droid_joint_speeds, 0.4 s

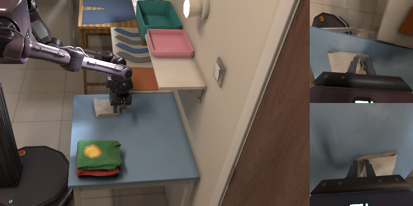R joints 64 -14 -118 11 -59 28 28, 540 -3 23, -14 21 -97, -98 -14 11, 24. L joints 22 -7 2 58 -26 -88 -56, 521 114 23, -14 -14 -98, 98 10 -16, 24. Torso joints 829. Base. Camera 440 -1365 1203, 17 76 -63, 99 -14 9

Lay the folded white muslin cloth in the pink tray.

[0.07, 0.03, -0.23, 0.15, 0.22, 0.10, 0.28, 0.78, 0.06, 0.03, -0.04, -0.06, 0.02, 0.11, -0.01, 0.78, -0.003, 0.000, 0.000, 0.000]
